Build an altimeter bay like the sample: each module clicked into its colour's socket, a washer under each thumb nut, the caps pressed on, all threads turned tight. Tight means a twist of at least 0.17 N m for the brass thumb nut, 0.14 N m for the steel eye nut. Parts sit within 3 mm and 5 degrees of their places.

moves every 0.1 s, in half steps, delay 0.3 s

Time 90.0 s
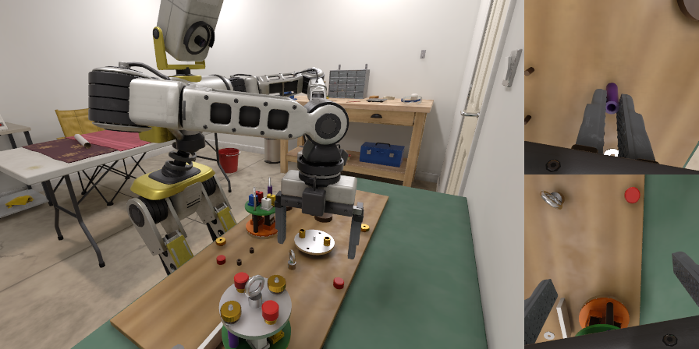C521 R521573349500600500593500462110e450510351 L542596457500600500415500552012e548512523

L500474500
L500446500
L496418497
L491404491e491454509
L477402475
L463412458
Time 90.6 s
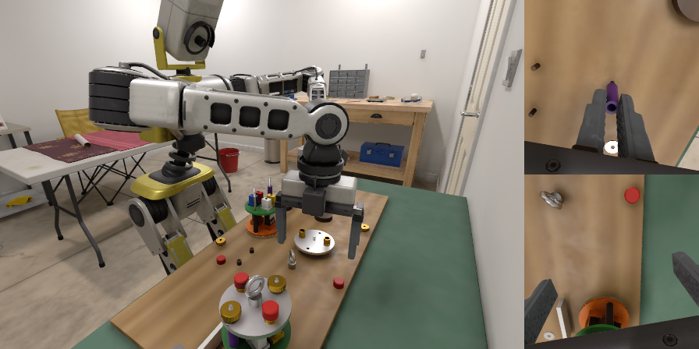C521 R521573349500600500593500462110e450510351 L542591457500600500415500552012e548510524

L445432440
L434452425
L428466417e495468401
L425474416e487468398
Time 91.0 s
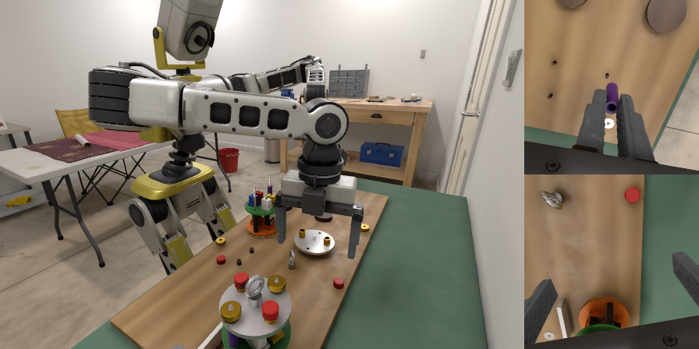C521 R521573349500600500593500462110e450510351 L538571452500600500415500552012e546500522

L424476414e480474397
L422476415e474482397
L424476414e467484401
L425476416e458482405
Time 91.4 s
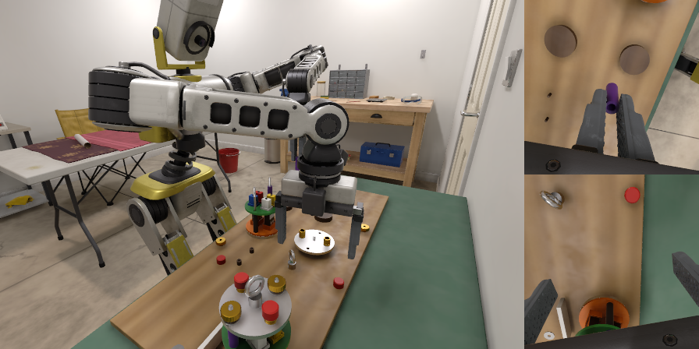C521 R521573349500600500593500462110e450510351 L523562435500600500415500552012e545493502

L426476418
L430478422
L445490440
L463504460
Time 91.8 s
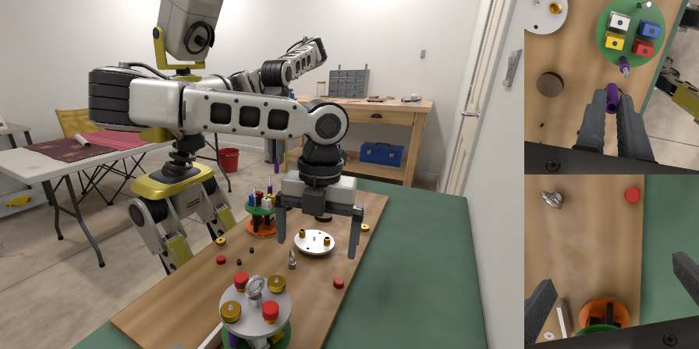C521 R521573349500600500593500462110e450510351 L507557417500600500415500552012e538489480

L484506479
hold
hold
L501500502
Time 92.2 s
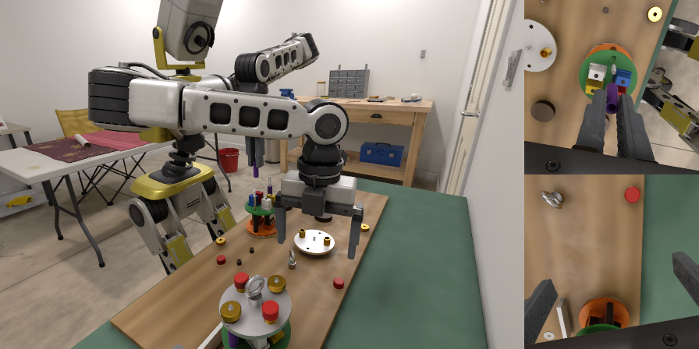C521 R521573349500600500593500462110e450510351 L494555403500600500415500552012e529489465

hold
hold
L500514500
L499526498
L499526498
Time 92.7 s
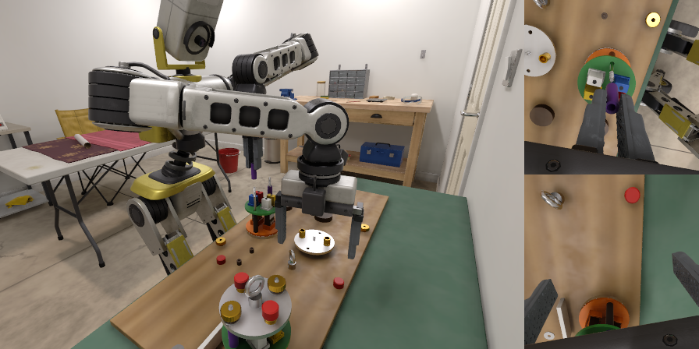C521 R521573349500600500593500462110e450510351 L494555403500600500415500552012e529489465

L502520499
L500516500
L500512500
L500508500
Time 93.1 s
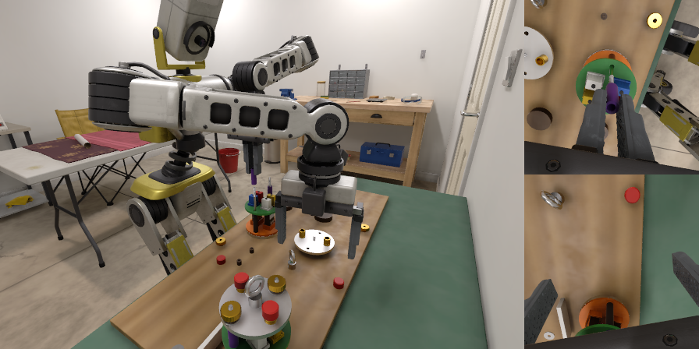C521 R521573349500600500593500462110e450510351 L494559403500600500415500552012e529491464

hold
hold
hold
L500516500
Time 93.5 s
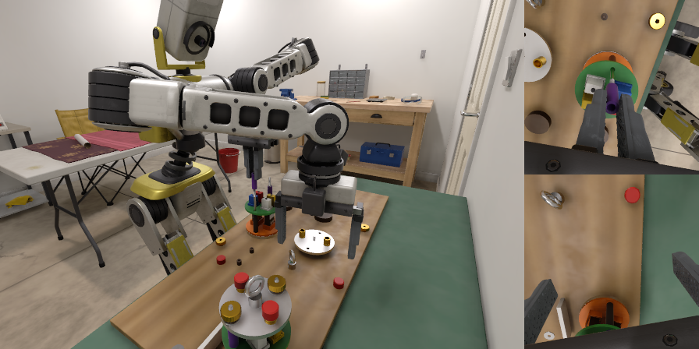C521 R521573349500600500593500462110e450510351 L494562403500600500415500552012e529492464

L500534500
L500554500
L500560500
L500554500
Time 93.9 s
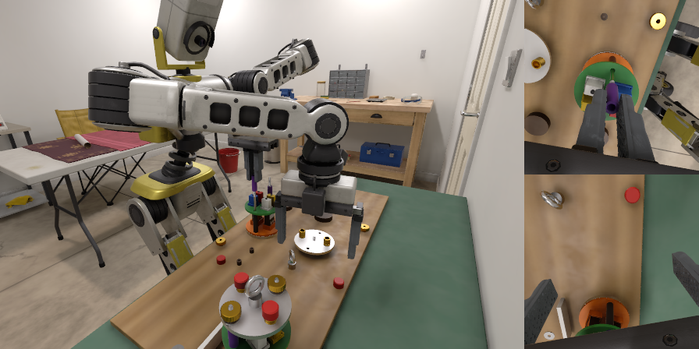C521 R521573349500600500593500462110e450510351 L494564403500600500415500552012e529493464

L500538500
L500520500
hold
hold
